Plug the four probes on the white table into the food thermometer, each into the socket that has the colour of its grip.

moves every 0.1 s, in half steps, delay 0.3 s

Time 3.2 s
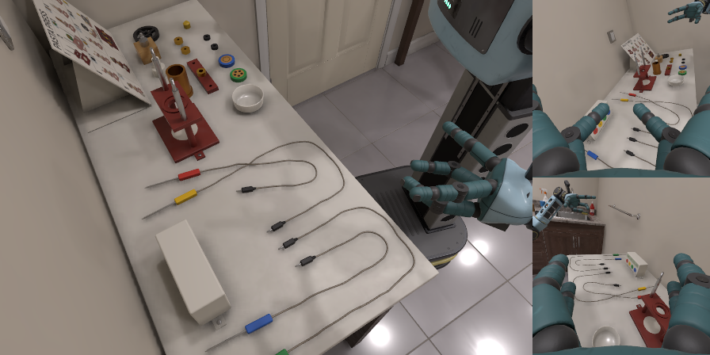C557 R478601459509507401403480489112t519434631i519566631m481566631r481434631e543629517 L546600323415507552552531580112t519592615i519408615m481478632r481522632e630651332

L504498502
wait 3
L491506505503490494500
L476516509505480490500
L457532515506474486500
L445544520506470483500
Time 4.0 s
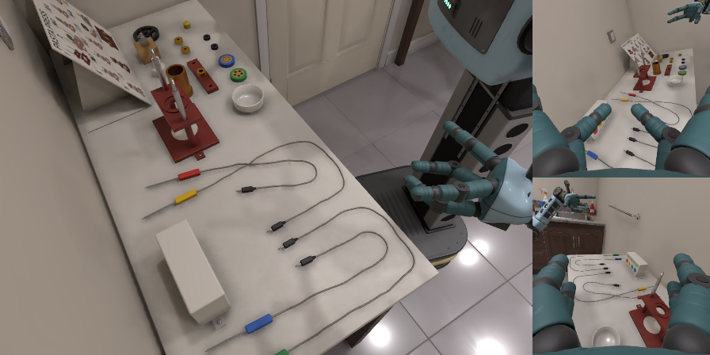C557 R478601459509507401403480489112t519434631i519566631m481566631r481434631e543629517 L546600323415507552552531580112t519592615i519408615m481480631r481520631e630651332

L435556527508468482500
L433564531508466482500
L433568537509466481500
L436572537509464481500
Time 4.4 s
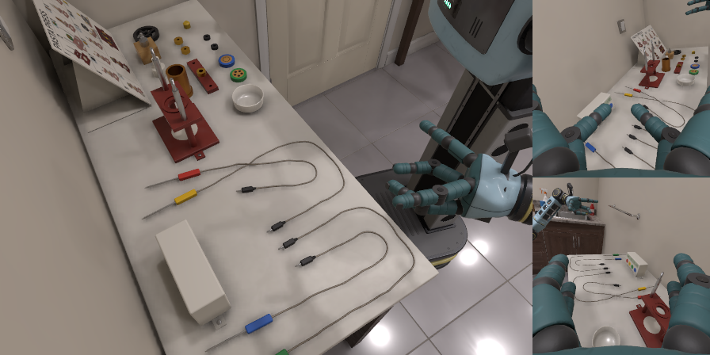C557 R478601459509507401403480489112t519434631i519566631m481566631r481434631e543629517 L539605324410512541543525587112t519592615i519408615m481480631r481520631e632652335

L439574540509464481500
L442576540509462481500
L443576538511462479500
L445578537510460478500
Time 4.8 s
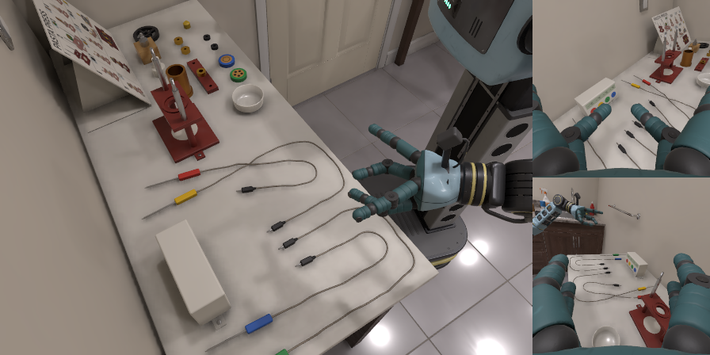C557 R478601460509507401403480489112t519434631i519566631m481566631r481434631e543629517 L527617330405521523527515595112t519592615i519408615m481480631r481520631e634654339

L447580537510460478500
L449582536510460478500
L452584533510462478500
L453586532511462479500
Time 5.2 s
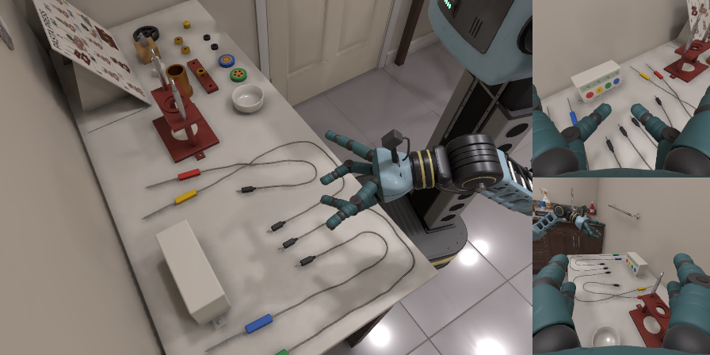C557 R478601460509507401403480489112t519434631i519566631m481566631r481434631e543629517 L516630335405531503506508600112t519592615i519408615m481480631r481520631e630658345

L456588529511464479500
L459592526509464481500
L462592521508466479500
L465592515508468482500
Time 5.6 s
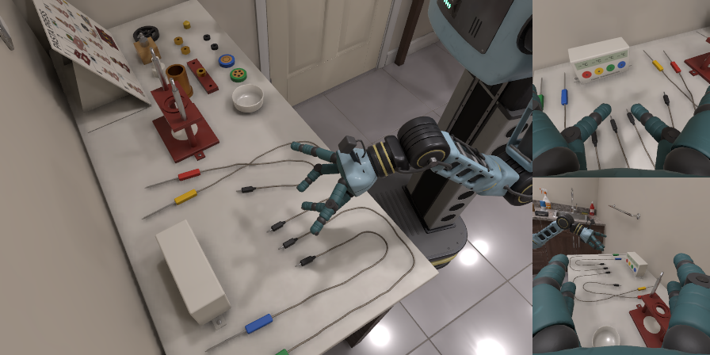C557 R478601460509507401403480489112t519434631i519566631m481566631r481434631e543629517 L507645340411544484484502599112t519592615i519408615m481480631r481520631e620663358

L471584510508470482500
L477574505508472485500
L484558501506476486500
L490542498505482490500e475494514
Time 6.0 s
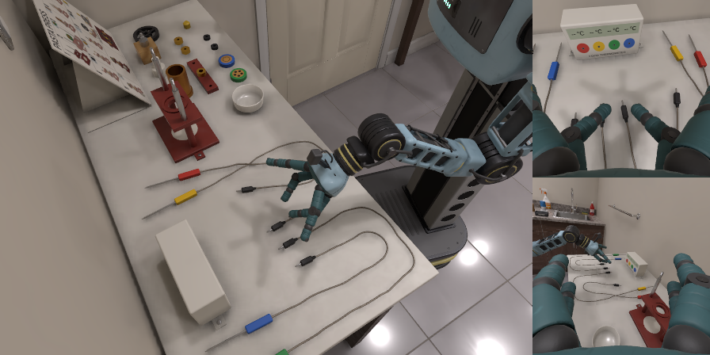C557 R478601460509507401403480489112t519434631i519566631m481566631r481434631e543629517 L500661344422554470464500593112t519592615i519408615m481480631r481520631e612663371

L497526497
hold
hold
hold
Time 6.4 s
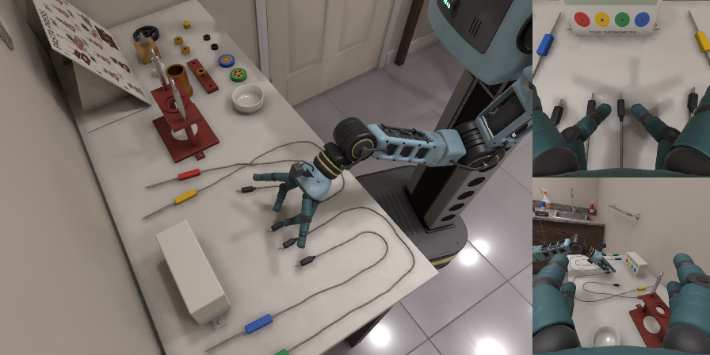C557 R478601460509507401403480489112t519434631i519566631m481566631r481434631e543629517 L497673344432562461450500587112t519592615i519408615m481480631r481520631e607662378

hold
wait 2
L502498496
hold
hold
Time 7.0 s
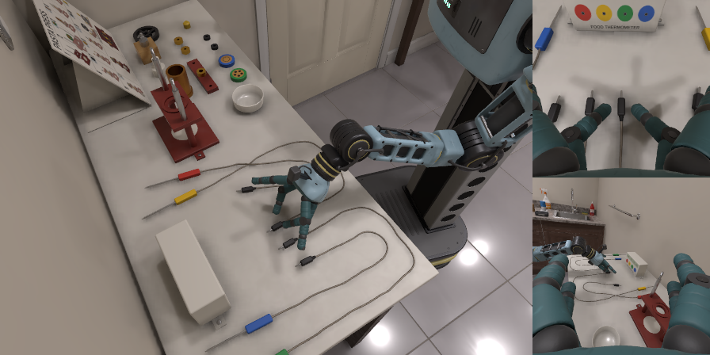C557 R478601460509507401403480489112t519434631i519566631m481566631r481434631e543629517 L497674344433563460449500586112t519592615i519408615m481480631r481520631e606662377

hold
L501508499
L501518499
L503530500
L503536500
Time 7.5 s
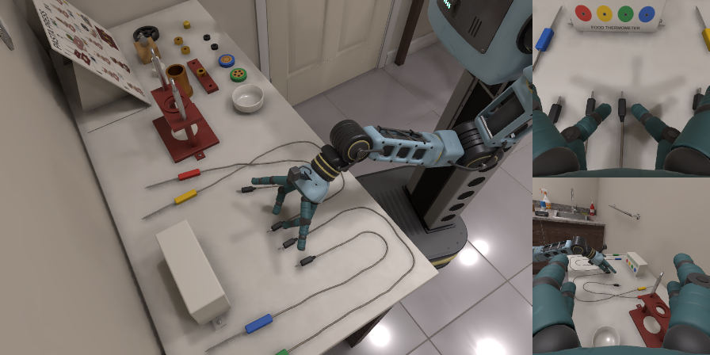C557 R478601460509507401403480489112t519434631i519566631m481566631r481434631e543629517 L497674344433563460449500586112t519592615i519408615m481480631r481520631e606662377

L503532500
L501524499
hold
hold
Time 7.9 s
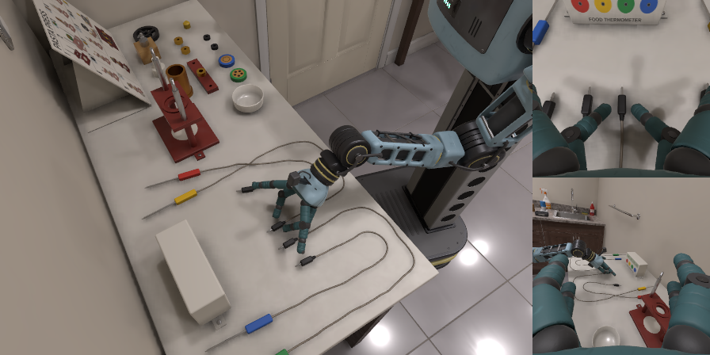C557 R478601460509507401403480489112t519434631i519566631m481566631r481434631e543629517 L497679344433563460449500586112t519592615i519408615m481480631r481520631e607662377

hold
Lm500501499r500499499
hold
hold
L504500499
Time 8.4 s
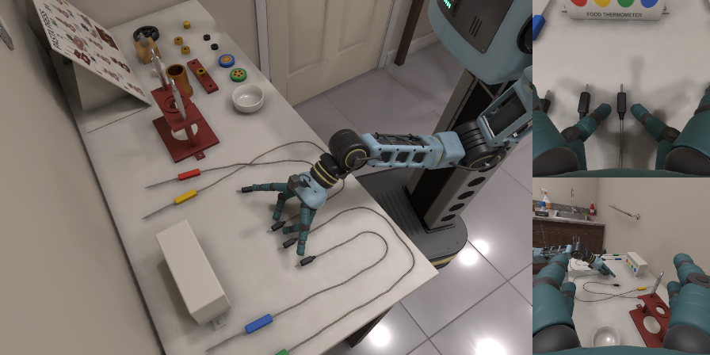C557 R478601460509507401403480489112t519434631i519566631m481566631r481434631e543629517 L496681344433562460449500586112t519592615i519408615m481480631r481520631e608662378

L504498499r500499500
hold
Lm500500501r500500501
L501498499
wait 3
L501498499
hold
hold
Lm500517496r500484497
Lm500521492r500479492
Lm500520491r500480491
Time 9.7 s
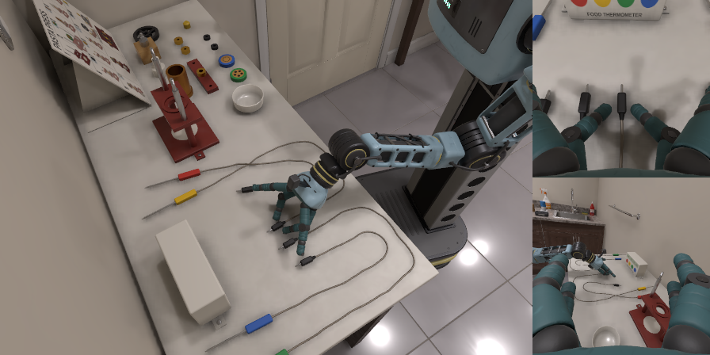C557 R478601460509507401403480489112t519434631i519566631m481566631r481434631e543629517 L496681344433563460449500586112t519592615i519408615m481481631r481520631e608662378

Lm500520490r500480490
Lr500480490
Lm500519490
hold
hold
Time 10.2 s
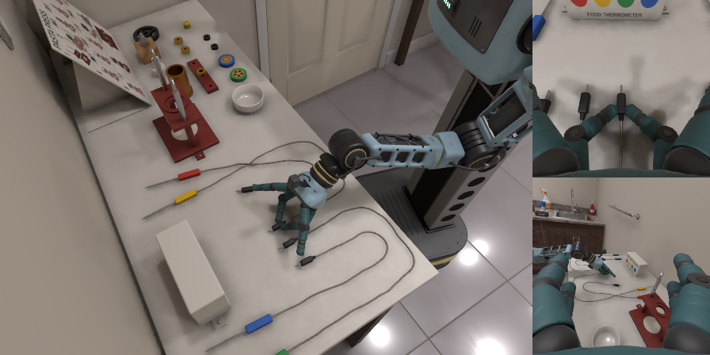C557 R478601460509507401403480489112t519434631i519566631m481566631r481434631e543629517 L496681344433563460449500586112t519592615i519408615m481489629r481512630e608662378

hold
L497480494
L488462484
L469448460
L449448438
L430460420
L422474414500502500500
